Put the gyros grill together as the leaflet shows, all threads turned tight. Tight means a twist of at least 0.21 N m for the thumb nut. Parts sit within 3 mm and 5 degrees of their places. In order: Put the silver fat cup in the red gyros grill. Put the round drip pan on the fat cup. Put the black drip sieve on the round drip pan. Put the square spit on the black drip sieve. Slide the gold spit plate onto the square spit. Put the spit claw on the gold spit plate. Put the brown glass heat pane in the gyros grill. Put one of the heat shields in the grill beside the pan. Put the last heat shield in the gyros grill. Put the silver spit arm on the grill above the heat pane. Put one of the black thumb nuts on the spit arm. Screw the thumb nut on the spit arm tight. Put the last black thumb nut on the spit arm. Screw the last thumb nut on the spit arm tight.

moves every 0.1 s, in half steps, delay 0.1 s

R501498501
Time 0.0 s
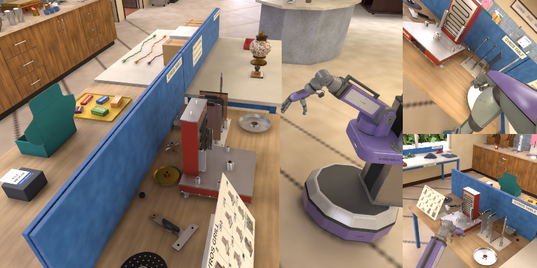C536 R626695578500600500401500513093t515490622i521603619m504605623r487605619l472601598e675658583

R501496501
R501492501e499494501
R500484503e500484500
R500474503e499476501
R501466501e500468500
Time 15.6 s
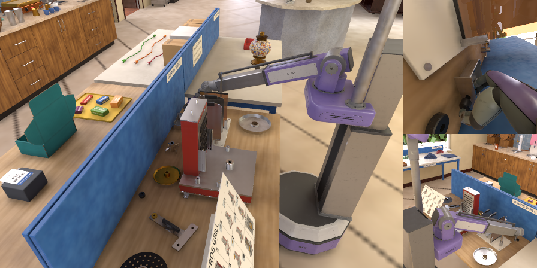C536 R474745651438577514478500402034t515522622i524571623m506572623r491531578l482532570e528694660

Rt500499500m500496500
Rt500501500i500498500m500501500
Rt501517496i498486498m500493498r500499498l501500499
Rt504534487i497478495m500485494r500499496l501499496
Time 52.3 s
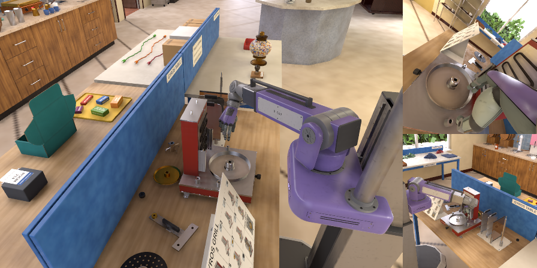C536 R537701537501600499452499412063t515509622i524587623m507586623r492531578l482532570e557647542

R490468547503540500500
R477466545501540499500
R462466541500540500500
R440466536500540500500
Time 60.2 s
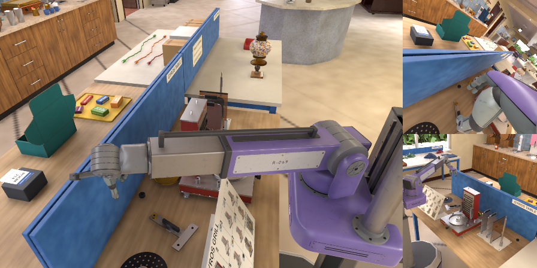C536 R436659404500600500481500598061t515510622i523586623m507586623r492531578l482532571e470609384

R516576479500538500500
R514576477500538500500
R514576477499538499500
R514576477499538499500
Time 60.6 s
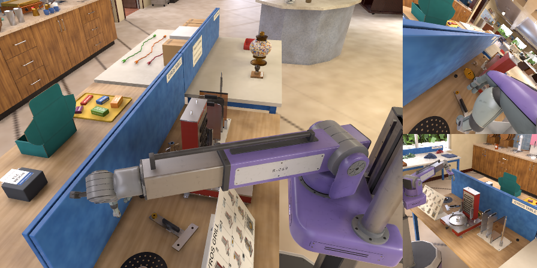C536 R439675400499600501508499600061t515510622i523586623m507586623r492531578l482532571e466623379

R516576479499536499500
R516576479500536500500
R516576479500538500500
R514576477500538500500
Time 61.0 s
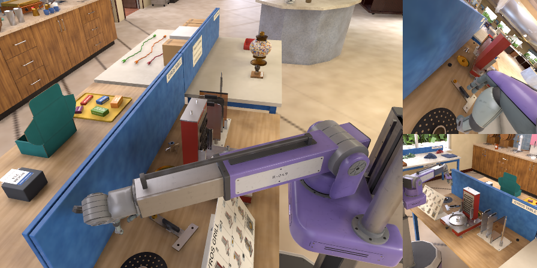C536 R442690395500600501533499594061t515510622i524586623m507586623r492531578l482532571e461636375

R514578477497538500500
R514576477497538500500
R514576477499538499500
R514576477499538499500
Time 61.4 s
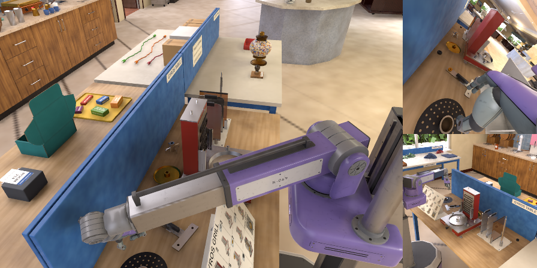C536 R444706390499600500557500582061t515510622i523586623m507586623r492531578l482532571e456650372

R514576477500536500500
R516576479499536501500
R514574480499536501500
R511570483497532500500
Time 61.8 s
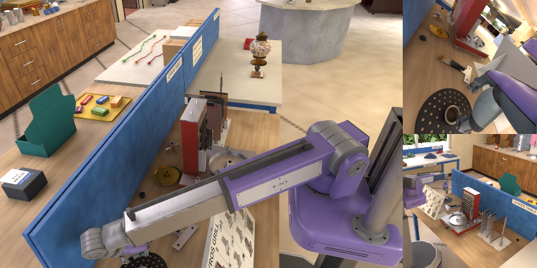C536 R447722385499600501576500565061t515510622i523586623m507586623r492531578l482532571e452664371

R510564487499524499500
R507548493499514499500
R504534499
R501516501
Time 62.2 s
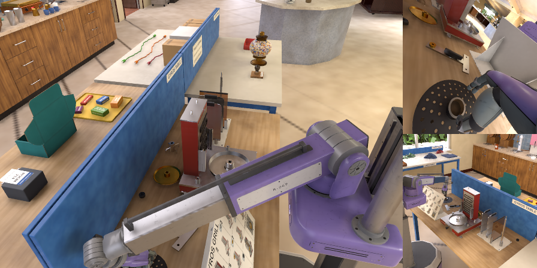C536 R448734383500600500585500553061t515510622i523586623m507586623r492531578l482532571e450675371

hold
R501498501
hold
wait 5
R501522499
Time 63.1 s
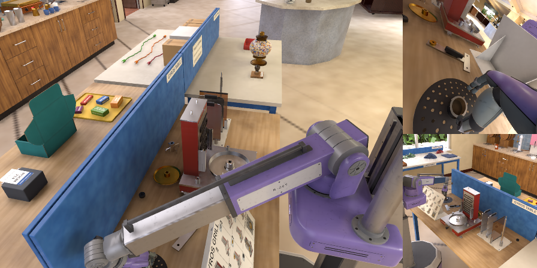C536 R448736383500600500585500553061t515510622i524586623m507586623r492531578l482532571e450677372

R500544497
R499554499500498500500
R500546500
R503528503
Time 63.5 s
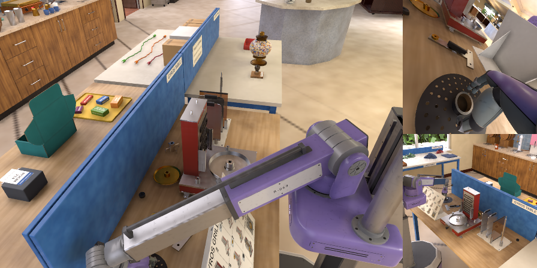C536 R448744383500600500584500554061t515510622i524586623m507586623r492531578l482532571e449684371

hold
R501498501
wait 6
R500500500t500503500i500497500m500497500
R500502500t500504500i500495500m500495500
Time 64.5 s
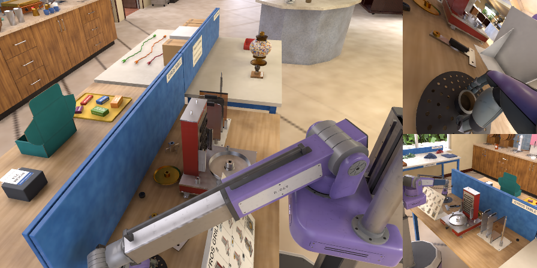C536 R448746383500600500584500554061t515510622i524586623m507586623r492531578l482532571e449687371

Rt500504500m500495500
Rt500503500i500496500m500495500
Rt500502500i500496500m500495500
Rt500502500i500496500m500495500
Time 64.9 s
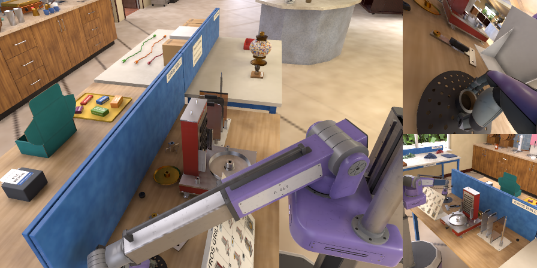C536 R448747382500600500584500554051t515514622i523580623m507580623r492531578l482532571e449687371

Rt500502500i500495500m500501500
Rt500503500i500495500m500502500
Ri500499500m500497500
Rt500511498i500495500m500492499r500499497l501500498
Rt501519496i499491499m499488498r500499496l502499496
Rt501521495i499489499m499489497r500499496
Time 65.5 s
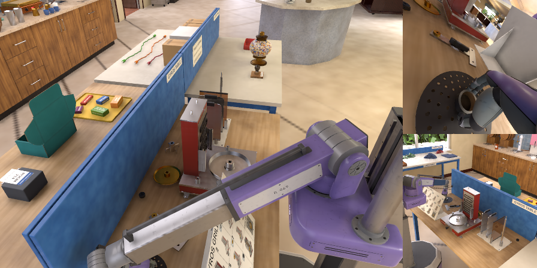C536 R448747382500600500584500554047t515516622i524577623m507577623r492531578l482532570e449687371

Rt502522495i499487498m499487497r500499496l502499496
Rr500499496l501499496
Rr500499496l501499496
R503490500r500499496l501499496
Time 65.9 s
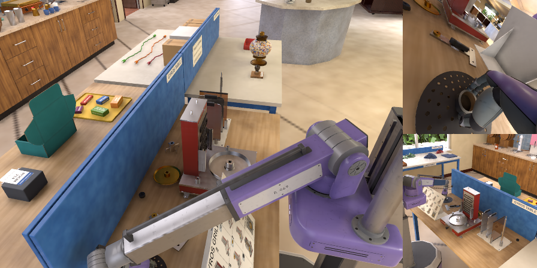C536 R448747382500600500584500554044t515516622i524576623m506576623r492530573l483531565e449687371

R501474501t502523494m500489497r500499496l501500496
R508450509499498501500
R520424526499492501500r500499496l500500498
R534406540500486500500r500499496l500500498
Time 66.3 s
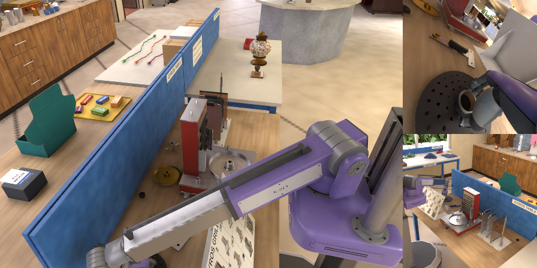C536 R448743383500600500584500555044t515516622i524576623m506575623r492529569l484530560e450684371

R541400550500482500500
R542400554501480501500
R542400554501480501500t501522495r500500497l500501499
R544400553501480499500
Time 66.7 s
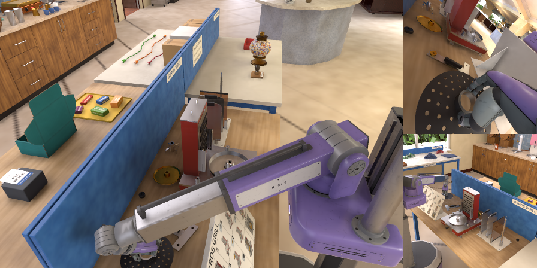C536 R455724392499600499577501564044t515516622i524576623m506575623r492528566l483530558e460667378

R545402554501482499500
R542404554501482499500
R543402555500480500500
R542402554500480500500t501523494r500501498
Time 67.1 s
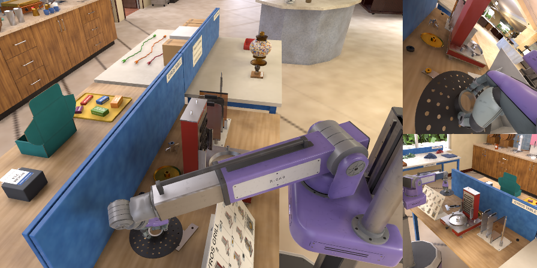C536 R463705402500600500568500573044t515516622i524576623m506575623r492528564l483531556e472650385

R545402554501480501500
R544404553503480500500
R544406553501482499500
R535420544501484499500
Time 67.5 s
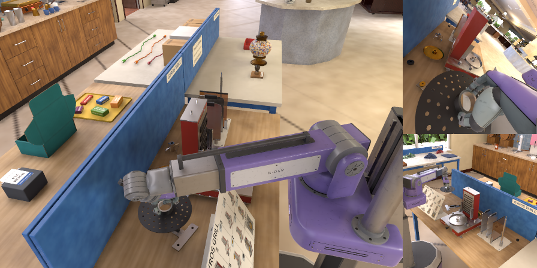C536 R472685413499600499557501582044t515516622i524576623m506575623r492529563l483531556e484633393

R525440534500488500500
R517464520
hold
R503494503
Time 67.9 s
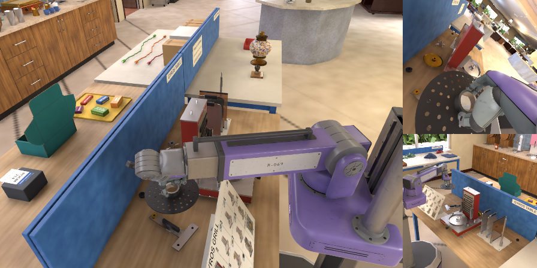C536 R477673419500600499550501587044t515516622i524576623m506575623r492529563l483531556e492623398

hold
hold
R503498503501498501500
hold
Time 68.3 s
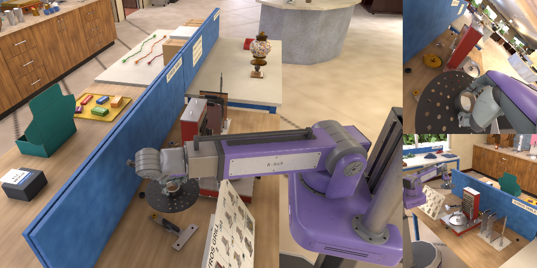C536 R477673419500600499550500587044t515516622i524576623m506575623r492529563l483531556e492623398

R501498501500500500500 B499498500
B495492500
B489483500
B482473500
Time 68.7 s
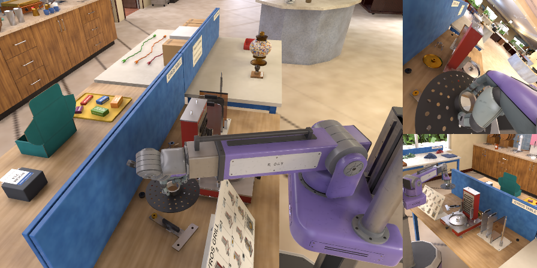C536 R478673420500600500549500587044t515516622i524576623m506575623r492529563l483531556e493623398

B476464500
B472456500
B468450500
B465445500
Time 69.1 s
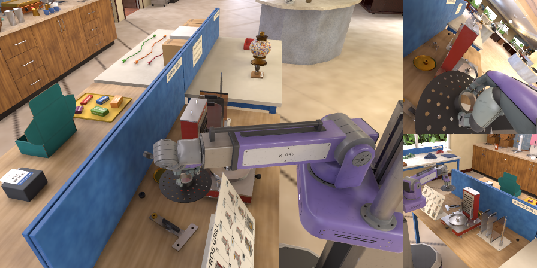C536 R490673432500600500550500587044t515516622i524576623m506575623r492529563l483531556e505623410

B463442500
B462440500
B461440500
B462441500
